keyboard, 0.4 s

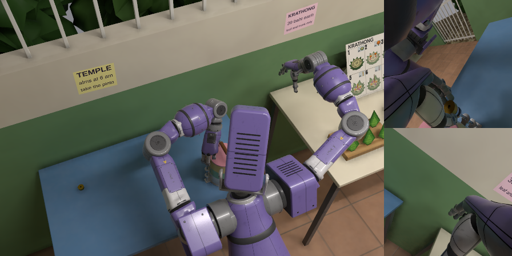R 397 1207 1205, 0 100 0, -40 0 92, 96, tips 15 -12 123, 21 106 124, 4 106 125, -13 107 122. L 34 1317 880, 0 100 0, 18 0 98, 24, tips 14 -27 124, 24 -65 125, 7 -65 125, -10 -43 55. Base. Camera 1502, -2 79 62, 100 2 0

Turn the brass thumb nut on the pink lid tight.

L> r2 q30 z9 thumb 1 3 0 index 0 -4 0 middle 0 -4 0 ring 0 2 8
